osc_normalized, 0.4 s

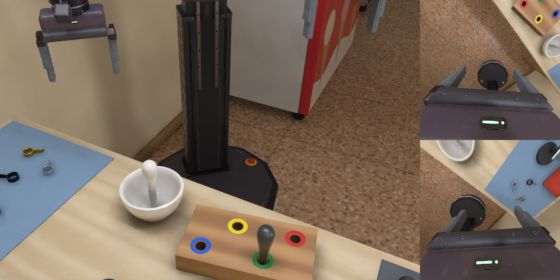R 421 -361 217, 1 0 -100, 1 -100 0, 110. L 562 93 316, 1 -1 -100, -2 -100 1, 110. Camera 1192 -292 605, -77 18 -61, 23 97 0

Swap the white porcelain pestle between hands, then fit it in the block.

[0.055, 0.037, 0.044, 0.017, -0.144, 0.231, 0.01, 0.001, -0.300, -0.263, -0.132, -0.248, -0.245, 0.22]
